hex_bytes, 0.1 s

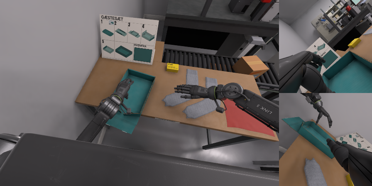R 264 556 297, -18 98 9, -86 -21 46, 25, tips 46 87 62, 23 120 81, 4 129 85, -15 121 82, -33 100 76. L -58 556 357, 18 85 50, -30 53 -80, 81, tips 12 11 103, 18 -89 104, 3 -89 106, -11 -90 103, -23 -85 87. Base. Head 8 59. Camera 1473, 0 86 52, 100 0 0

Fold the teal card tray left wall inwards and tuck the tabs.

80F84A82180B8007F8B1B8008008008008008008008008008008008008008008007FB8937A780F7FF7F0000800800800800800800800800800800800800800800800800800800800800
